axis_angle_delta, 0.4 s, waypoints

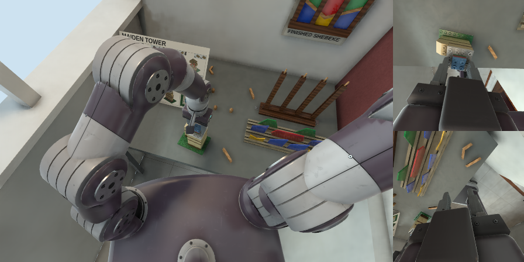R 174 -431 224, 1 -1 -100, -91 -42 0, 43. L 361 -30 149, 0 0 -100, -49 -87 0, 46. Base. Camera 5 -6 783, 47 -3 -88, -6 -100 0

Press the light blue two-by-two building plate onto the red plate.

right position: 0.0 0.0 0.0
left position: 0.1 0.0 1.0; gripper: 3.9
base: 0.0 0.0 0.0
